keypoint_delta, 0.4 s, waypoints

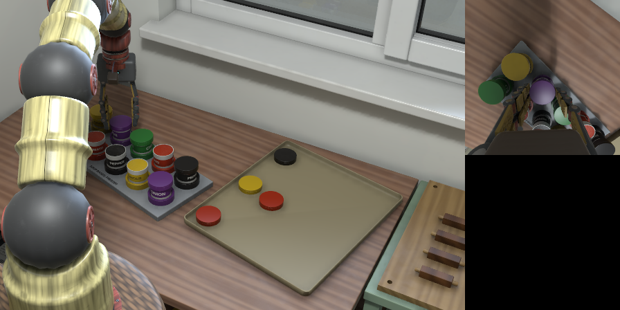R -266 1032 1508, -1 100 -2, 100 1 8, 57. Base. Camera 1117, 1 60 80, 100 -2 0

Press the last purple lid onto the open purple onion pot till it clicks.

R500522494509500501491500499 B500500500
